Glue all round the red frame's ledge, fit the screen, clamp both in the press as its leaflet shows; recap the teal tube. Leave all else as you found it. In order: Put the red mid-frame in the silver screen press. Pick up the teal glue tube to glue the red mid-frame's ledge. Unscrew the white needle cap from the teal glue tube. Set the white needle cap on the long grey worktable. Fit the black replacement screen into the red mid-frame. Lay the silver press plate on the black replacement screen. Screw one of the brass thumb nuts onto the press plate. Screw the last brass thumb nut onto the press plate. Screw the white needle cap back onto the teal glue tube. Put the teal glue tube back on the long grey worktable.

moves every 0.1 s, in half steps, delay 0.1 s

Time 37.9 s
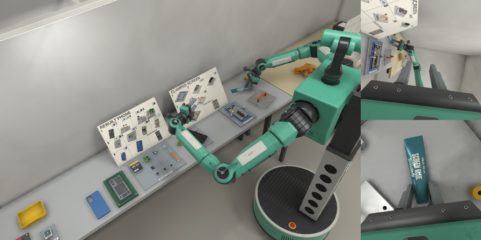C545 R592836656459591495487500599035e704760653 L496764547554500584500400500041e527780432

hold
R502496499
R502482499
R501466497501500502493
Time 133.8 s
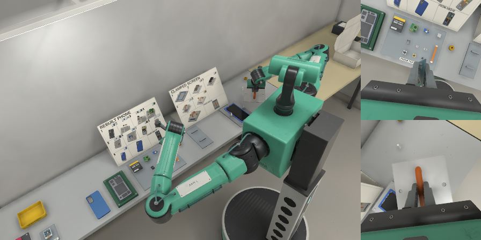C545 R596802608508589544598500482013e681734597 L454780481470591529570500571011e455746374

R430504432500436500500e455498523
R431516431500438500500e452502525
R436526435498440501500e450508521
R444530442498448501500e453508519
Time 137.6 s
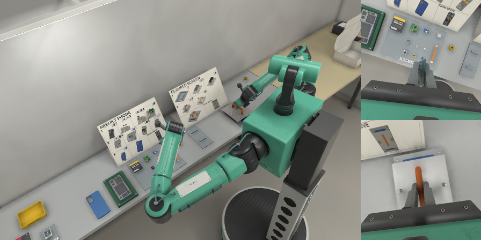C545 R565822592473589537581500558013e658739607 L454780481470591529570500571011e455745374

hold
R502494499500500500500
hold
hold
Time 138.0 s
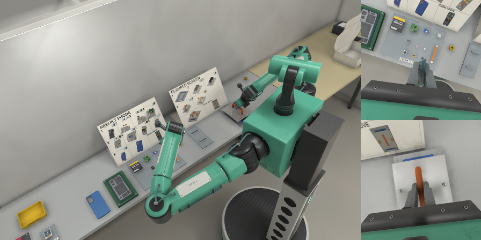C545 R565822592473589537581500558013e658740607 L454781481470591529570500571011e455745374

hold
hold
hold
R501500497498500501527
hold
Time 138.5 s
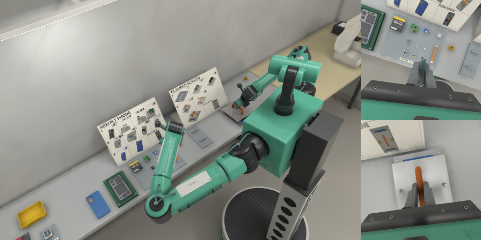C545 R565822592473589537581500558013e658740607 L454780481470591529570500571011e455745374

hold
hold
hold
hold
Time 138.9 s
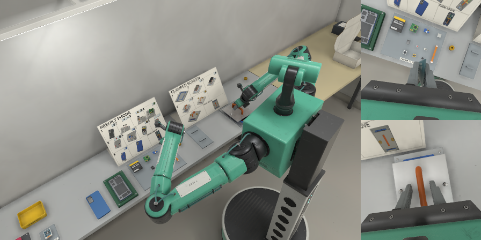C545 R565823592473589537581501558040e658740607 L454780481470591529570500571011e455745374

R502498499500500500460
hold
R502498499
hold
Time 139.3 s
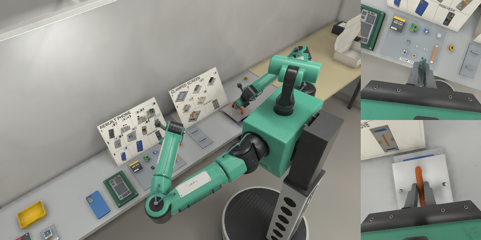C545 R565823592473589537581500558013e658740607 L454780481470591529570500571011e455745374

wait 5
R501500497
R501504497
R501506497
hold
hold
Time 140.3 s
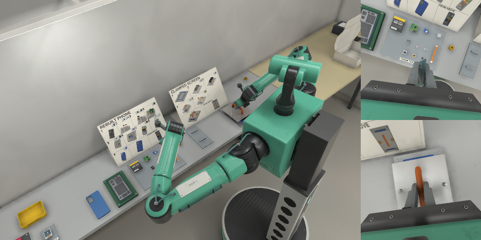C545 R565823592473589537581500558013e658740607 L454780481470591529570500571011e455745374

R502504499
R503504498
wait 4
R505504497
hold
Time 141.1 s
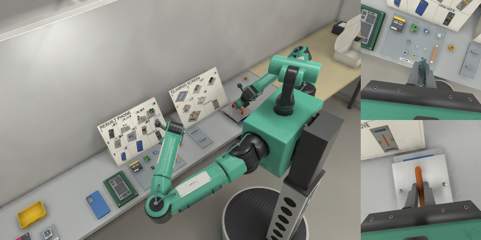C545 R565823592473589537581500558013e658740607 L454780481470591529570500571011e455745374

R505506497
hold
hold
hold
R503498498500500500527
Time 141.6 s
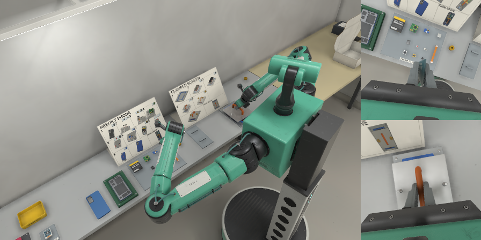C545 R565823591473589537581500558013e659740606 L454780481470591529570500571011e455745374

hold
hold
hold
hold
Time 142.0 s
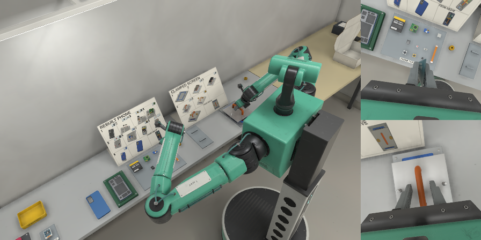C545 R566823591473589537581500558040e659740606 L454780481470591529570500571011e455745374

hold
R502484499
R499468498
R490458494499498498500
R478460485498494497500
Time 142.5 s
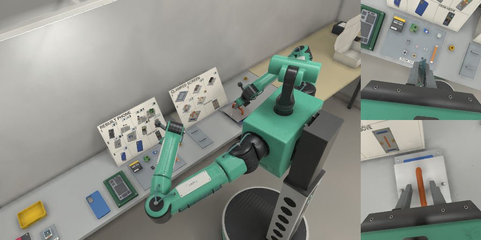C545 R565819591473589537581500559040e660739606 L454780481470591529570500571011e455745374

R453472469495488496500
R431490454493484492503e407488522
R416502444492482491500e380494519
R410506443492480491500e382498514
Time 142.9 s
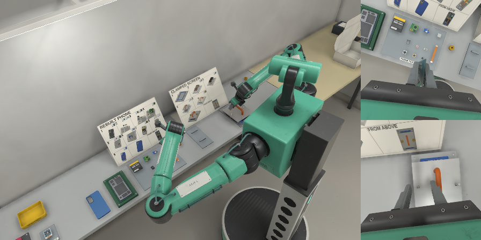C545 R556815585474591532576500565043e648737609 L454780481470591529570500571011e455746374

R412508442492478493500e382502502
R415508442492478493500e388500496
R414504441492478491500
R412506442492480491503
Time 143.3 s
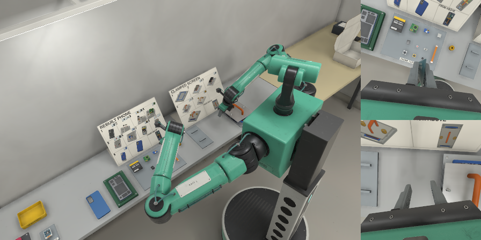C545 R534817572476595521564499577043e623736610 L454780481470591529570500571011e455745374

R412508442492480491500
R413508443493478492500e397504471
R416506444493478492500
R416506444494480490500
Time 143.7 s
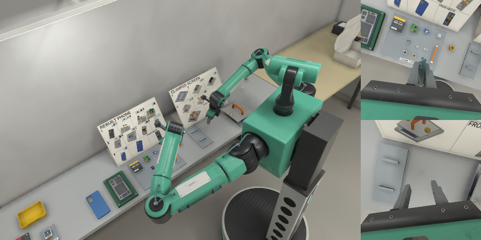C545 R514819560481597513551499586046e599738606 L453780481470591529570500571011e455746374

R416506444494480490500
R416506444495478491500
R416506444495478491500
R414506445495480491500
